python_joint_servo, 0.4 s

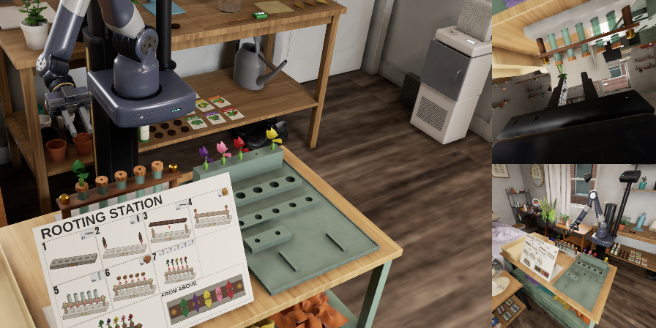R joints 68 33 117 -83 -60 33, 388 -292 185, 93 1 -37, -1 100 0, 30. Torso joints 477. Base. Camera 1667 -667 1019, -67 47 -58, 52 85 8
arm.servo_j([1.178, 0.574, 2.035, -1.444, -1.048, 0.570])
arm.gripper.move(0.030)
torso.move(0.477)
base.move(0.000, 0.000, 0.000)

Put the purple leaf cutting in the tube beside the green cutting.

arm.servo_j([1.066, 0.539, 2.319, -1.196, -1.067, 0.281])
